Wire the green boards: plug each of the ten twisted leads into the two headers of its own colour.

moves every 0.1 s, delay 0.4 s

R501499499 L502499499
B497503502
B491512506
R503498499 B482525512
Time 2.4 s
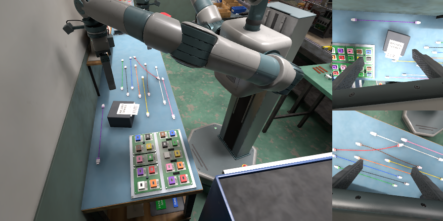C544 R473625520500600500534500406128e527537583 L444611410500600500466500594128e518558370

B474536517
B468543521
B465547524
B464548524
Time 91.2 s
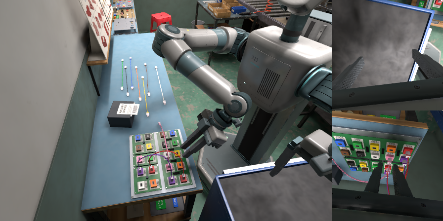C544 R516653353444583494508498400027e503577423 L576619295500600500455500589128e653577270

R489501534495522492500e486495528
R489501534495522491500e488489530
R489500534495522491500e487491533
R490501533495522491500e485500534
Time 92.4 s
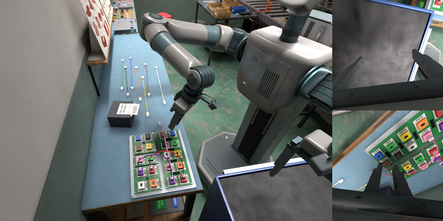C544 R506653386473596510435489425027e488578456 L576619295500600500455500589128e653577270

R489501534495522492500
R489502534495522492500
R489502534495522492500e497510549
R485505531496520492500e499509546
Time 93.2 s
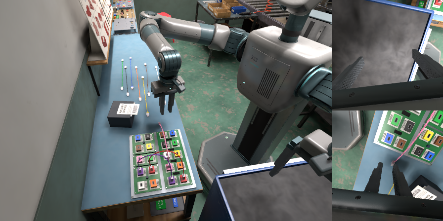C544 R499655408497600505405499468027e484585488 L576619295500600500455500589128e653577270

R487526506500501500500
R494517503
hold
hold
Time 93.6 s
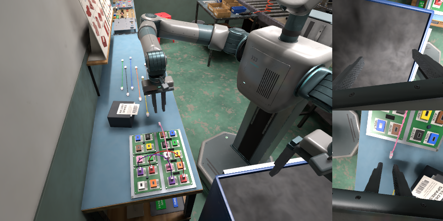C544 R490663414502600502402503479027e483593497 L576619295500600500455500589128e653578270

hold
hold
R502503497
R504507493501500500500
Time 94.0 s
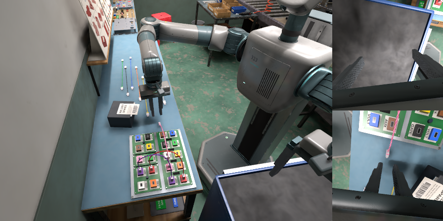C544 R489668415502600502402502479027e483595498 L576619295500600500455500589128e653578270

R507514487502500500500
R509518482502500499500
R508520483502500499500
R506518488
R503514495
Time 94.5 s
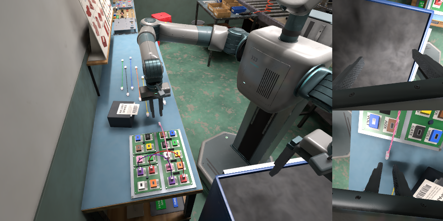C544 R490670413502600503402503479027e483596495 L576619295500600500455500589128e653578270

R502509499
hold
R501502501
hold
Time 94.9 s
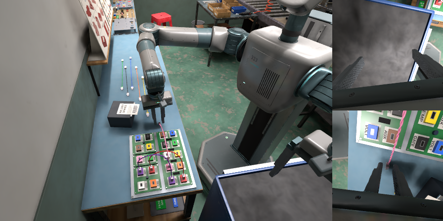C544 R492676408503600506402504479027e482600488 L576619295500600500455500589128e653578270

R501499501500501500473
R501499501
hold
hold
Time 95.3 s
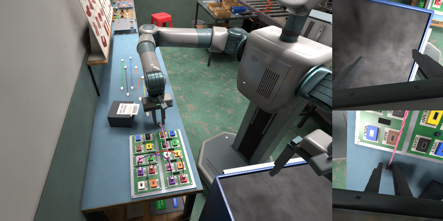C544 R492678407503600505402504479027e482601488 L576619295500600500455500589128e653578270

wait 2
R500495501
R499490500499500500500
R497482495497500499500
R493477487494501498500
R487474476489502496500
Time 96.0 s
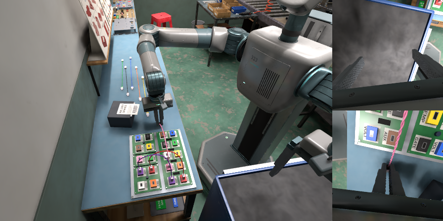C544 R492678407503600505402504480008e482601488 L576619295500600500455500589128e653578270

R482474466485503494500
R479478457482504493500
R477482451480504493500e499510494
R477487447479505493500e499514491
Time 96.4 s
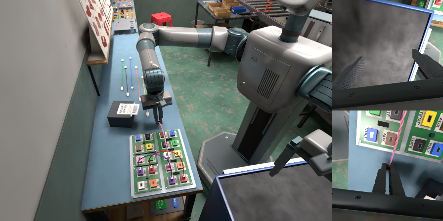C544 R490672405505600501402505480008e482599489 L576619295500600500455500589128e653578270

R478490446479505493500
R479493445478505493500
R479495446479505493500
R481498448480504493500
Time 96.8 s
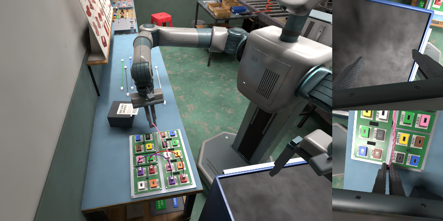C544 R483665390512597481402509483008e482601487 L576619295500600500455500589128e653577270

R483501454482504494500
R489506463486503495500
R493511473490503497500
R498511483
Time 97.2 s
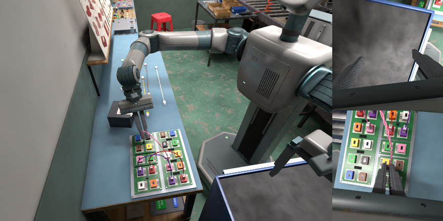C544 R475663371518589458402514486008e481609482 L576619295500600500455500589128e653577270

R501510491497501500500
hold
R501503500
hold
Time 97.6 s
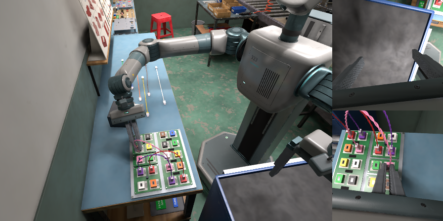C544 R471665359522580444402517487008e482616478 L576619295500600500455500589128e653577270

hold
hold
R500501501
R500503501499500499500
